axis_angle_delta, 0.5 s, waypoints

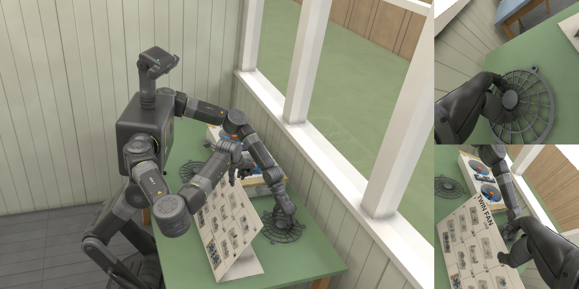R 364 -145 1118, 0 0 -100, 50 86 0, 42, tips 15 19 124, 24 75 126, 6 76 125, -10 40 66, -22 39 60. L 585 -39 822, 0 0 -100, -71 71 0, 58, tips 15 -10 124, 23 -83 125, 6 -84 125, -10 -40 66, -21 -39 60. Base. Camera 340 -1293 2006, -4 84 -54, 99 9 6

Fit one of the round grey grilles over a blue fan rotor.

right position: 0.0 0.0 0.0; rotation: -0.89 -0.45 0.01 0.1; thumb: 0.0 0.1 0.0; index: 0.0 0.0 0.0; middle: 0.0 0.0 0.0; ring: 0.0 0.0 0.0; little: 0.0 0.0 0.0
left position: -0.1 -0.1 -0.1; rotation: 0.12 0.05 -0.99 0.5; gripper: 4.8; thumb: 0.0 -0.5 0.0; index: 0.0 0.5 0.0; middle: 0.0 0.5 0.0; ring: 0.0 0.0 0.0; little: 0.0 0.0 0.0
base: 0.0 0.0 0.0
